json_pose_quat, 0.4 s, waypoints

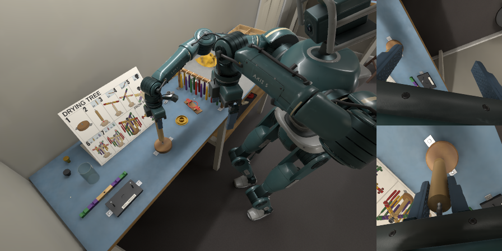R 603 -135 167, 0 0 -100, -21 98 0, 27. L 409 79 397, 0 0 -100, 0 100 0, 110. Base. Camera 614 477 851, -15 -63 -76, -96 27 -3
{"right": {"position": [0.603, -0.135, 0.167], "rotation": [0.002, -0.105, 0.994, -0.002], "gripper": 0.027}, "left": {"position": [0.409, 0.079, 0.397], "rotation": [0.000, 0.000, 1.000, 0.000], "gripper": 0.110}, "base": [0.000, 0.000, 0.000]}

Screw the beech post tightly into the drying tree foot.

{"right": {"position": [0.603, -0.132, 0.162], "rotation": [0.004, -0.105, 0.994, -0.004], "gripper": 0.001}}
